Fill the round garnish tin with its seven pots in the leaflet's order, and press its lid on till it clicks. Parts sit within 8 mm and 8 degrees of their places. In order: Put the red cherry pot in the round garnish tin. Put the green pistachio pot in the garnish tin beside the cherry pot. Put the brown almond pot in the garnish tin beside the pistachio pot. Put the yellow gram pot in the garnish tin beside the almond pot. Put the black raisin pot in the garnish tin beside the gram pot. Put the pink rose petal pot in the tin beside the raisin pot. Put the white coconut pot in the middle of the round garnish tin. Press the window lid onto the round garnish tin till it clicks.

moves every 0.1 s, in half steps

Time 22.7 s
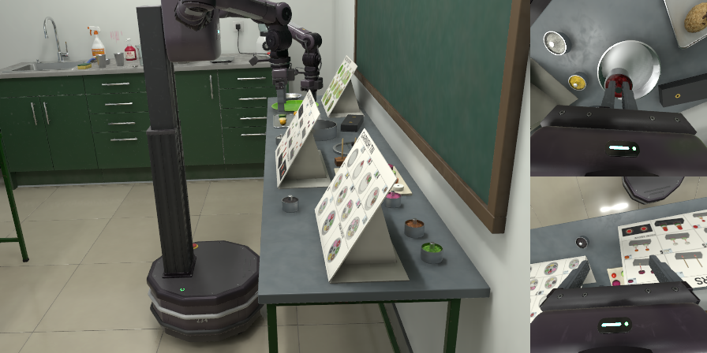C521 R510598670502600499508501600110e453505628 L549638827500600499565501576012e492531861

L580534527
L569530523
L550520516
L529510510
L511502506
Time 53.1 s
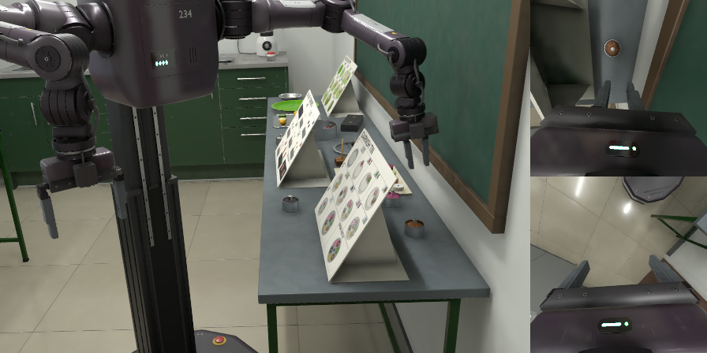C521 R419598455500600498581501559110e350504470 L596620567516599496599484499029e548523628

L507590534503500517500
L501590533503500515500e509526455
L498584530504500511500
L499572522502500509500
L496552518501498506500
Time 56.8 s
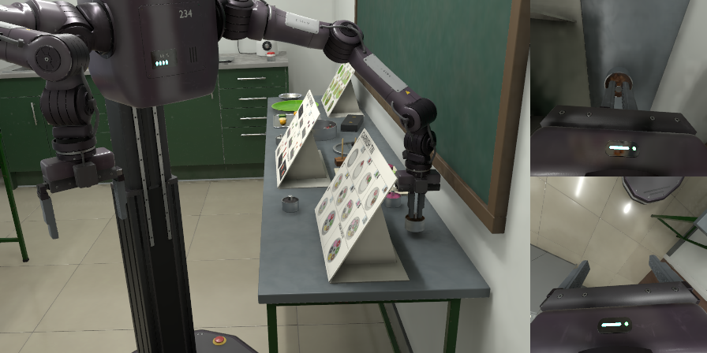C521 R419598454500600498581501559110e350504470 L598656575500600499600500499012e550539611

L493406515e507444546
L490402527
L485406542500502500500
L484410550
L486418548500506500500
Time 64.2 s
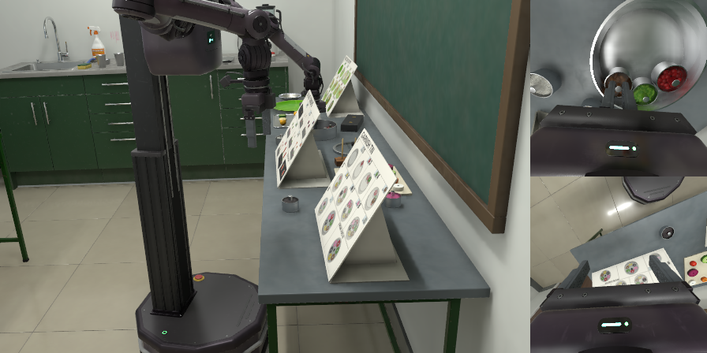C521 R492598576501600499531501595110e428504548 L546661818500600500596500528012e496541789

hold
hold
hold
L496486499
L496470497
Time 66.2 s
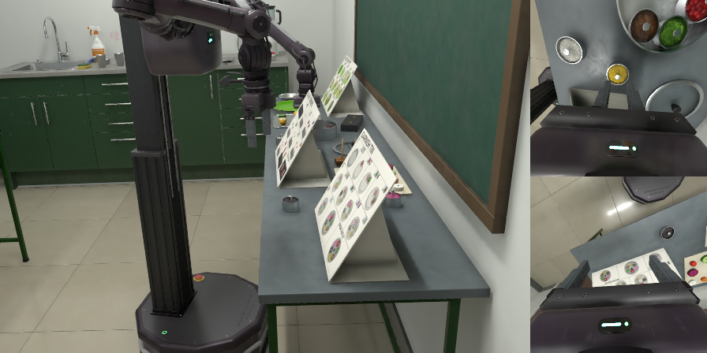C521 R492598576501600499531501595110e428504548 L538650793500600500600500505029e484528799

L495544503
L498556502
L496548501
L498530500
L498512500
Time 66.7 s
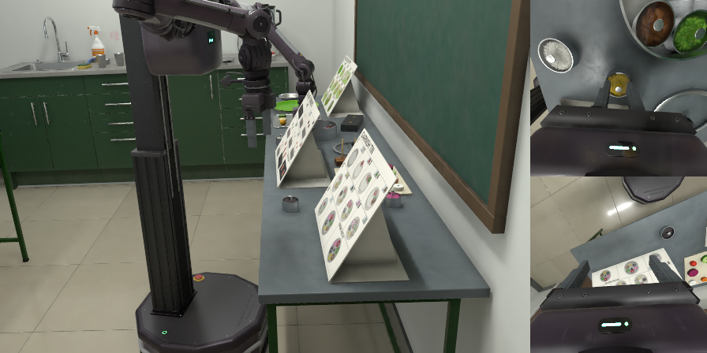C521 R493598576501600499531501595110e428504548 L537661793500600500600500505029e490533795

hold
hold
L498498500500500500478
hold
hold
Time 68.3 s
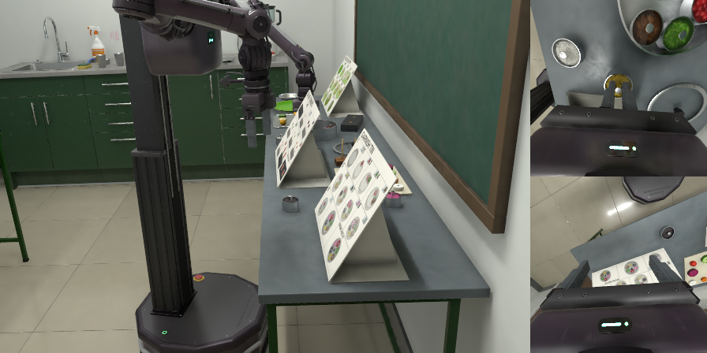C521 R492598576501600499531501595110e428504548 L538651794501600500600499505012e485529799

L503436546500490500500
L506462571500486500500
L506488587500482500500
L507498593500480500500
L507498593500482500500e527506487
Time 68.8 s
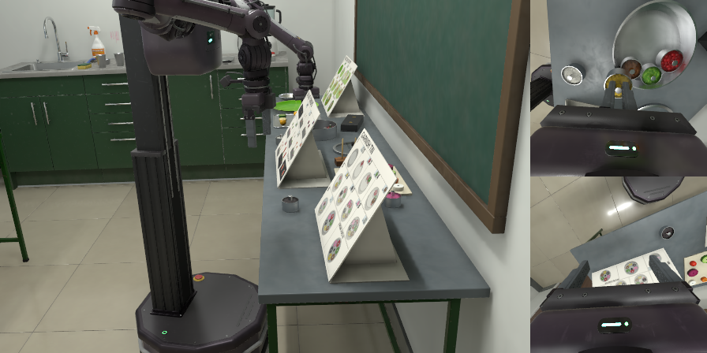C521 R493598576501600499531501595110e428504548 L539644816500600500598500521012e482527800

L505498585502486500500
L506494571502488498500
L500496549502492498500
L500496529500496498500
L500498510500498500500
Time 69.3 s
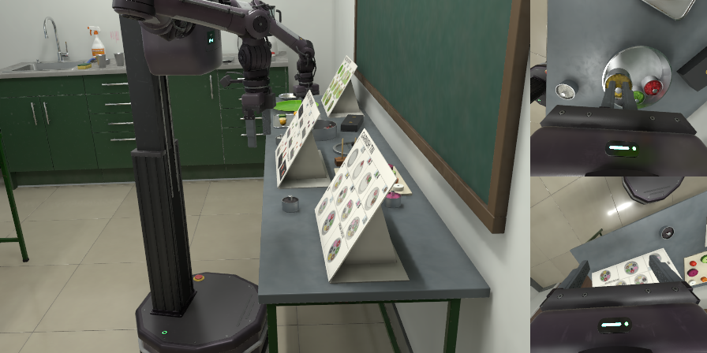C521 R492598576501600499531501595110e428504548 L541644831501600500596499529012e488530797

L498498502
hold
hold
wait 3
L498508502
L495522503
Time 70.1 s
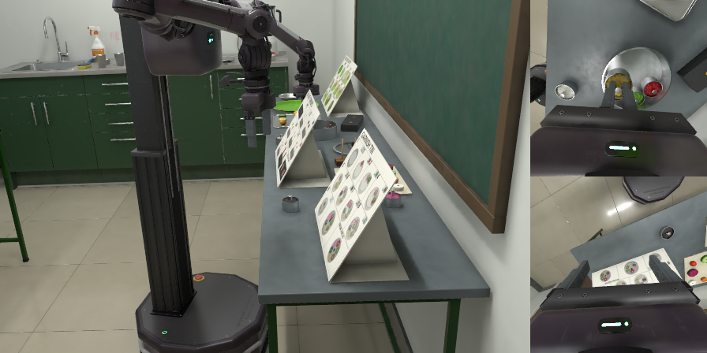C521 R492598576501600499531501595110e428504548 L541645832500600500596500530012e489531796

L496538501
L496548499
L496550497
L495544495
L493532492
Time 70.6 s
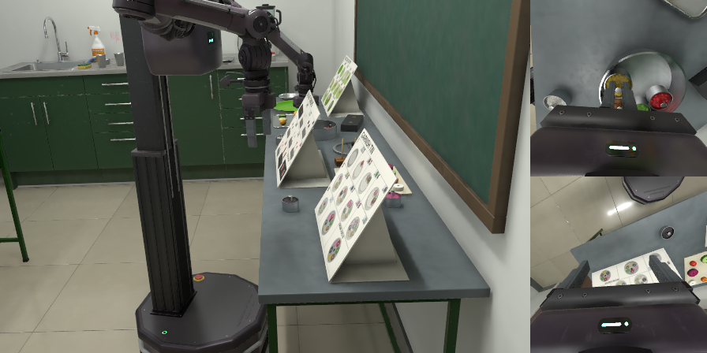C521 R493598576501600499531501595110e428504548 L540658831500600500596500529012e493540791

L491520492500500500514
L493510494
hold
hold
hold
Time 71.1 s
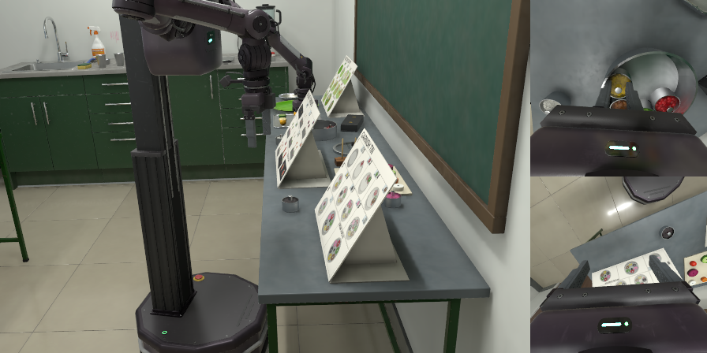C521 R492598576501600499531501595110e428504548 L539661831500600500596500529025e494543790

hold
L496496497
L496484497
L496470497
L494446491500498500500
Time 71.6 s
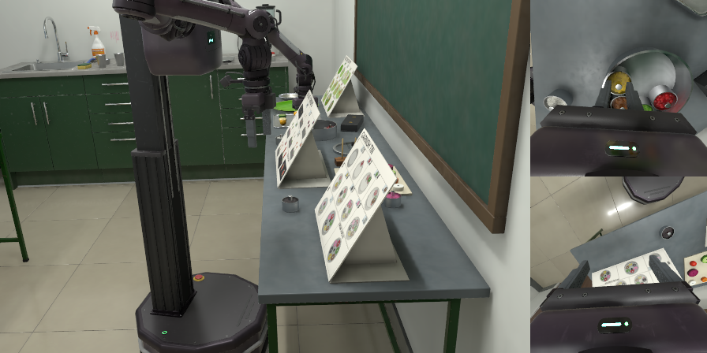C521 R493598576501600499531501595110e428504548 L539657830500600500596500530026e492539792

L484430478500494500500
L465440452500490500500
L448458426500486500503
L445468413498484498500
L445472411498484500500
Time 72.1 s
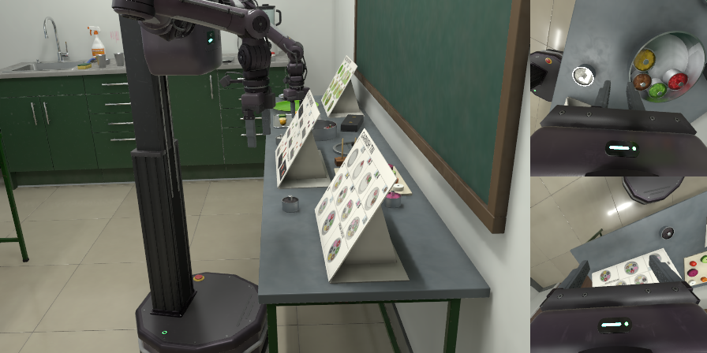C521 R492598576501600499531501595110e428504548 L528644813501600501591499541029e474524803

L443476409498484500500
L445478409498484500500
L450480408500484500500
L454482405500486500500e470494506
L457484403498490500500e479500504
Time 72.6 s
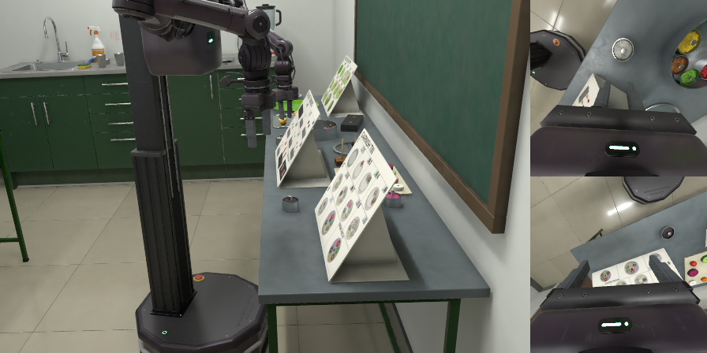C521 R492598576501600499531501595110e428504548 L515639790501600501585498553029e461519806

L462488400498492500500e496502501
L466492399498492502500e515506499
L470494398500492502500
L476496399500494500500
L480498398498496500500
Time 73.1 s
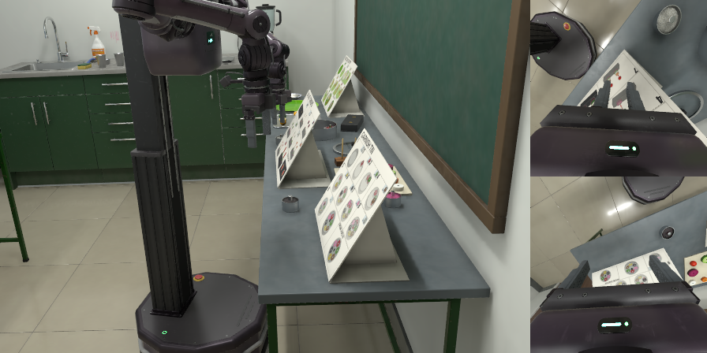C521 R492598576501600499531501595110e428504548 L507636759501600501580499560029e465521805

L483500396
L485502397500498500500
L487504395
L491504396e605532446
L495504397500498500500
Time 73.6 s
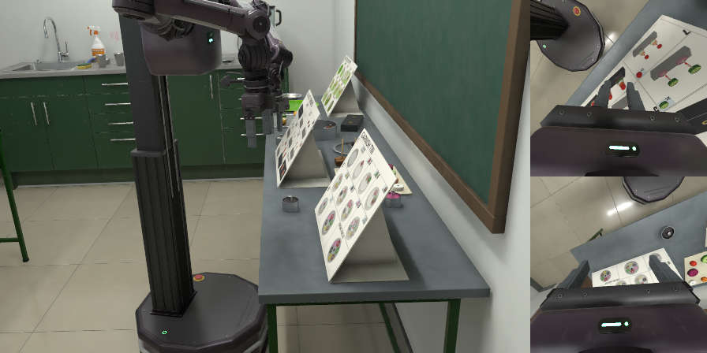C521 R492598576501600499531501595110e428504548 L504637730502600501580498560029e489530796

L497506395
L495508395
L497506395498498502500
L501508398498496502500e568530398
L503508396500496500500
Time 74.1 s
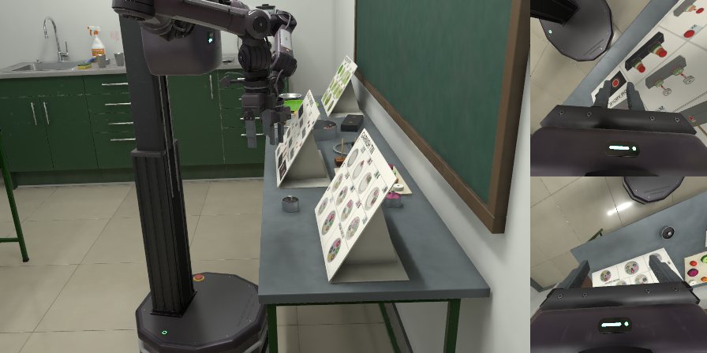C521 R492598576501600499531501595110e428504548 L504640701501600500578499562029e513540771

L505508397
L503510396500498500500
L507510397
L509510400498496500500
L509510400e508514402
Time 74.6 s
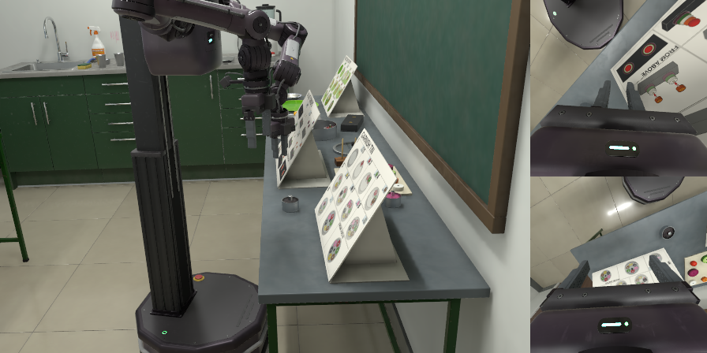C521 R492598576501600499531501595110e428504548 L507643671501600500576499565029e522549742

L511510400500496500500e503508398
L513510400500496500500
L515512401498496500500
L515512401498496500500
L513510400
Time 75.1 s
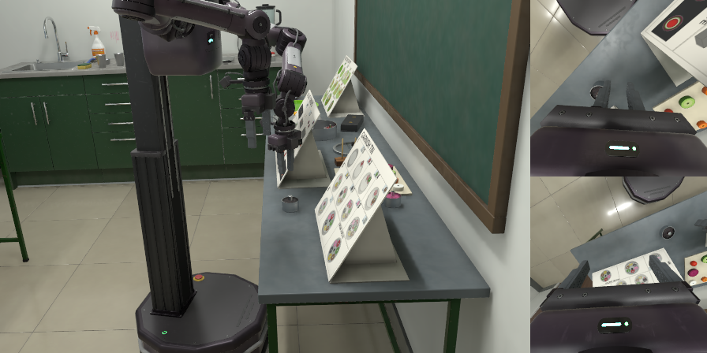C521 R492598576501600499531501595110e428504548 L511647642500600501574499568029e519552714

L513510409500496500500
L512508421
L508506444498498500500
L505504468
L503500486
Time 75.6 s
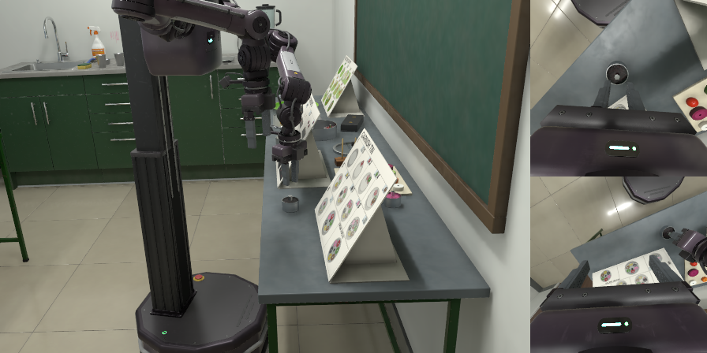C521 R492598575501600499531500595110e428504548 L513649626500600501572500569029e510552694

hold
hold
hold
hold
hold
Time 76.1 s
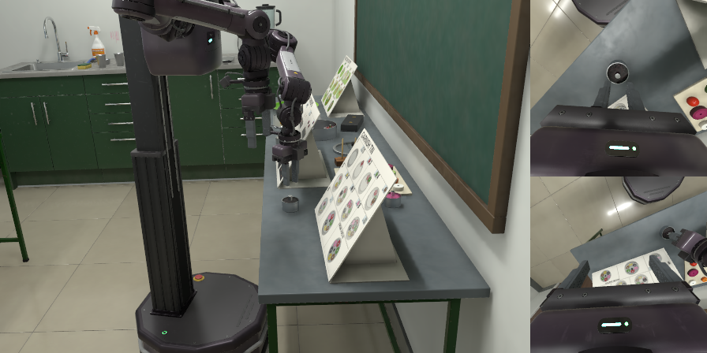C521 R492598576501600499531500595110e428504548 L513649625500600500572500569029e510552694

L499498504
L500500508
hold
hold
hold
hold
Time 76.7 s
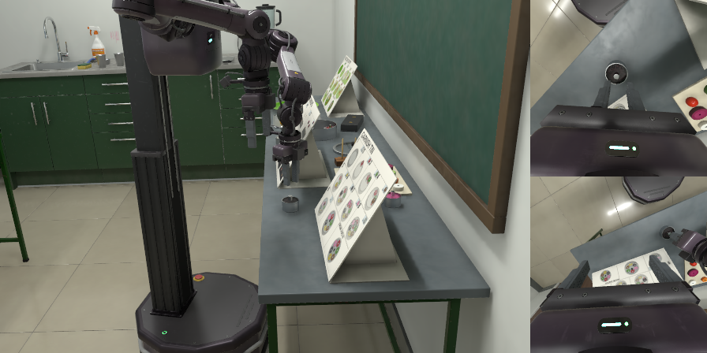C521 R492598576501600499531501595110e428504548 L514649626500600500572500569029e510552694

L498498502e493510496
Le487526505
L497498504e484536509
Le480536508
Le478534506
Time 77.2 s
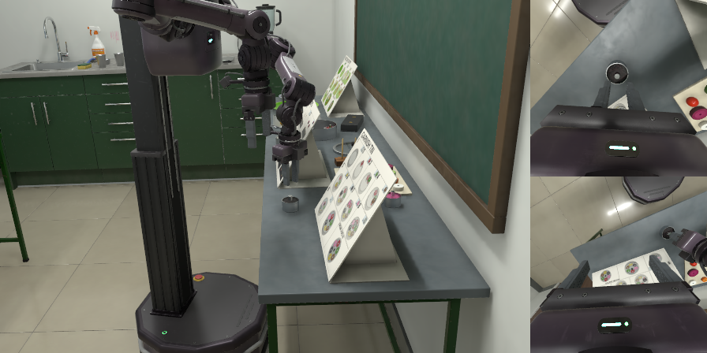C521 R492598576501600499531500595110e428504548 L514649626500600500572500569029e507559697

Le477534503
Le475532503
Le475530503
L495510503
L493522505
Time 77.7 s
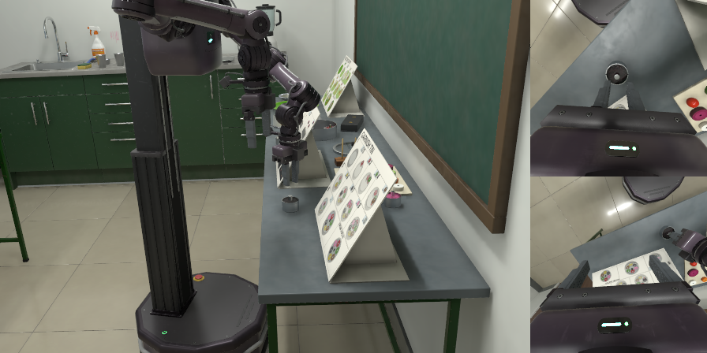C521 R492598576501600499531500595110e428504548 L513650626500600500572500569029e501567698

L493538505
L493554505
L495548503
L498530502
L498514502
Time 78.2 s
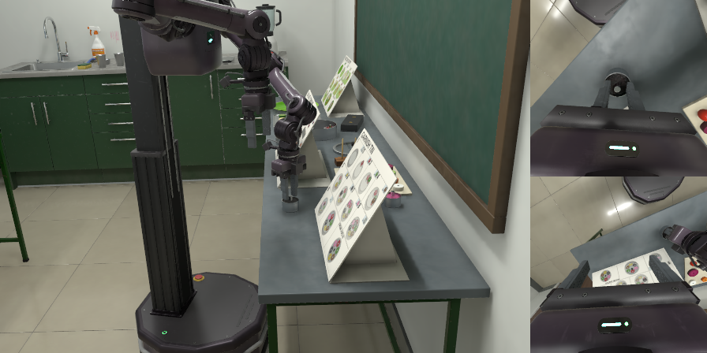C521 R492598576501600499531500595110e428504548 L512661626500600501572500569029e498570697

hold
hold
L499498504498498500478
hold
L500498502500500500500
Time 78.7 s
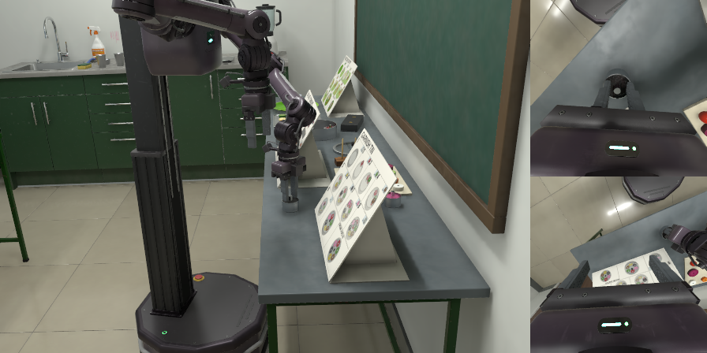C521 R492598576501600499531501595110e428504548 L512662626500600500572500569029e498570698

L498496502
hold
hold
hold
L499488504
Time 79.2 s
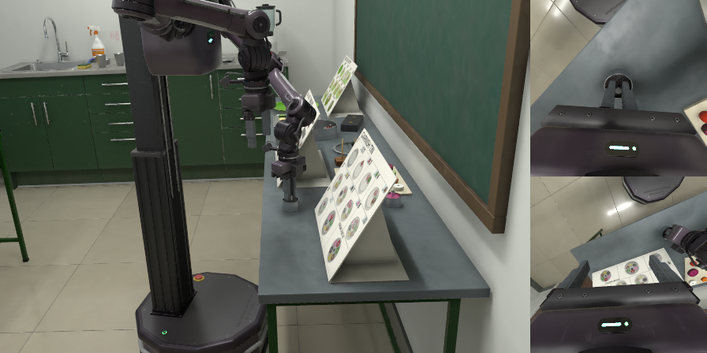C521 R492598576501600499531500595110e428504548 L512662626500600500572500569012e498570698

L498472502
L498446502e516484501
L503424505
L523416515500504500500
L546420526500510500500e547456512
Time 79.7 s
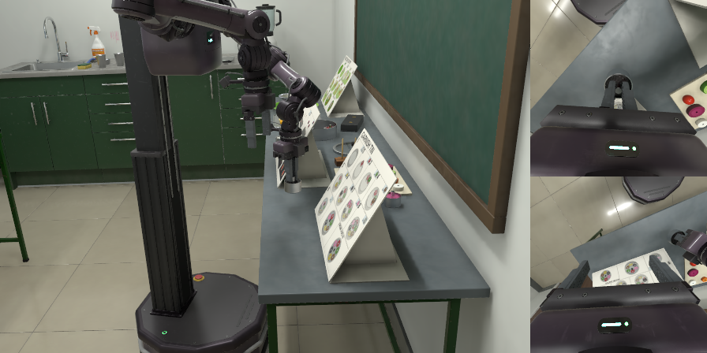C521 R492598576501600499531500595110e428504548 L516644628500600499574500568012e503567701

L566434536500514500500e560436517
L579446543502516500500e557430520
L582452546502518500500e551428521
L583452544500518500500e545428522
L583452544500518500500e537428520
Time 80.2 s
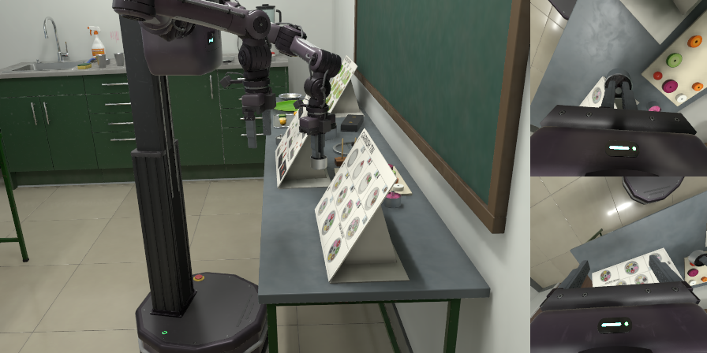C521 R492598576501600499531500595110e428504548 L538630639500600500584500554012e518548708

L581454543500516500500e530426514
L575456542500514500500e523426509
L570460539500512500500e516432501
L550470527500510500500e507450495
L529482518e502468492
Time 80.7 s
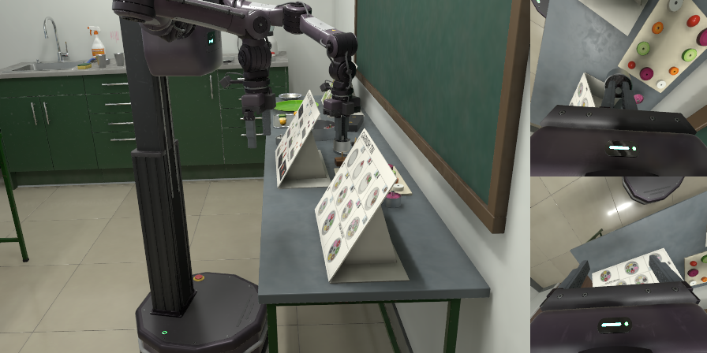C521 R492598576501600499531501595110e428505548 L557621648500600500590500544012e525530711

L512490511500502498500
hold
hold
hold
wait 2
B502504506
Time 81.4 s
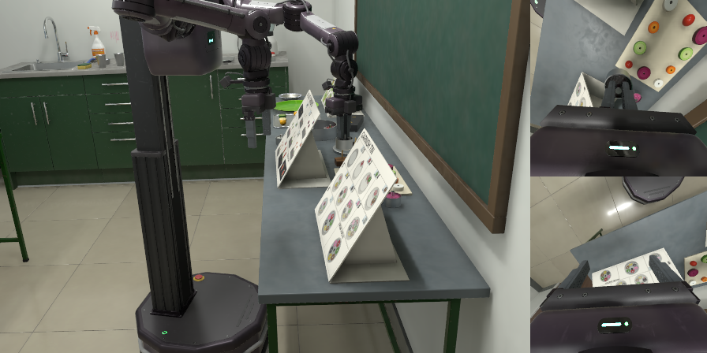C521 R492598576501600499531500595110e428504548 L558620649500600501590499544012e525528711

B505512518
B508521531
L503500513498500502500 B510530543
L503500513 B513538553
B515544561
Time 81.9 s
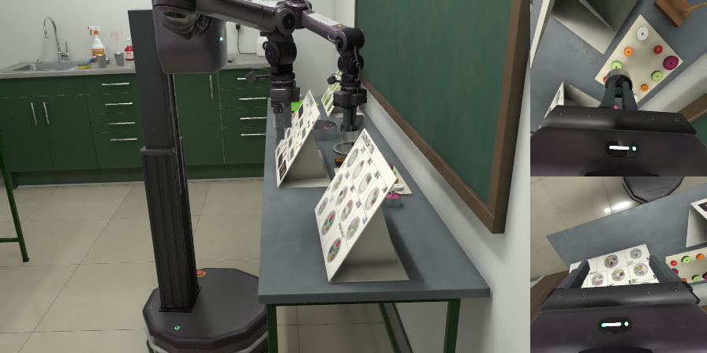C521 R509598593502600499520500598110e454503562 L566620673500600501585500553012e527528737

B516548567
B516550571
B516551573
B516550572
B516548569
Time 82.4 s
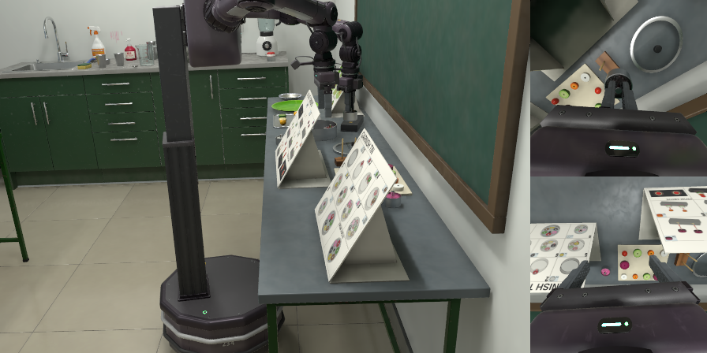C521 R542598646502600500493500600110e497504600 L576620738500600500567500574012e521528789

B514543563
B512538555
B511531545
B509523533
B505514521
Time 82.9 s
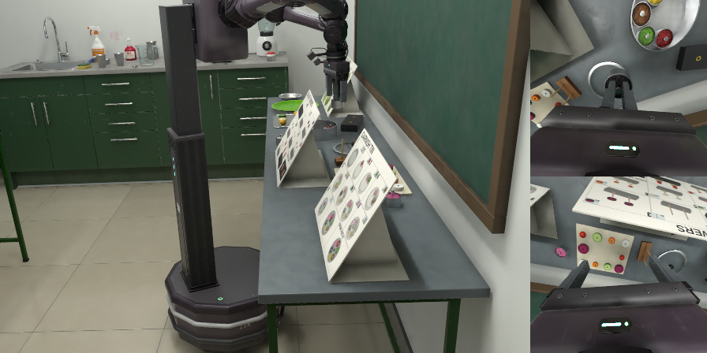C521 R558598695502600500471501596110e521505634 L570620792500600500549500587012e507528824

hold
L497498493
hold
hold
hold
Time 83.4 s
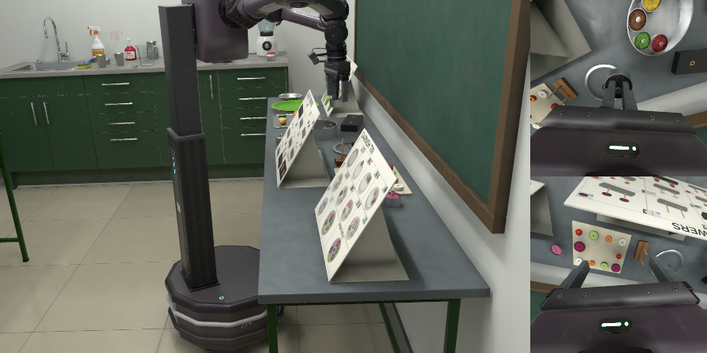C521 R558598696502600500470500595110e522504636 L569620793500600500548500588012e506528826

hold
hold
hold
hold
hold
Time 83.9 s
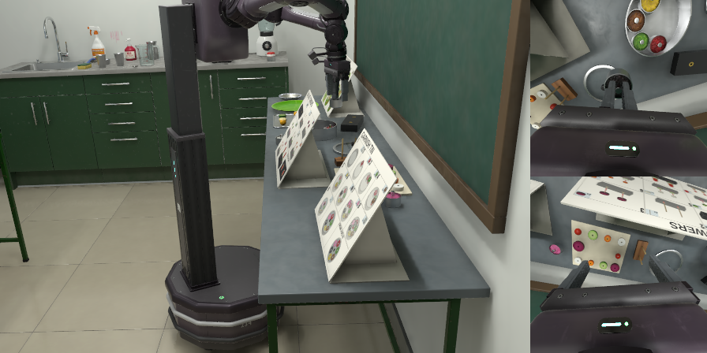C521 R558598697502600500469501595110e522504637 L569620795500600500548500588012e506528826

L492502511500496500500
L486510526500492500500e493496513
L478520545500486500500e486496528
L471526559500480500500
L465534572498476500500
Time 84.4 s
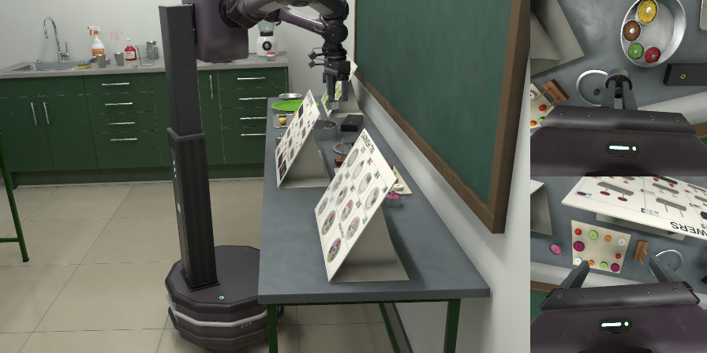C521 R558598697502600500469501595110e522504637 L566624801500600500540500592012e503528833

L461538580498474500500
L461540582500472500500
L461540582502472498500
L461540582500472498500
L461540580500472500500
